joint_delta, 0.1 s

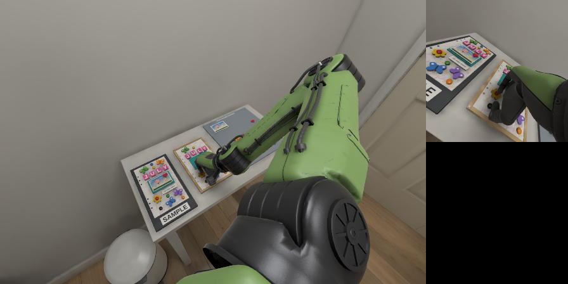R joints -53 97 135 -49 109, 346 -321 14, 2 7 -100, 98 -20 1, 12, tips 18 28 107, 17 66 108, 7 44 74, -10 40 66. Torso joints 661. Base. Head -51 48. Camera 99 -61 606, 42 -52 -75, -78 -63 0

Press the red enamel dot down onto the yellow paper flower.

R499499498503498501t500500500i500500500m500500500r500500500 B500500500 E501500
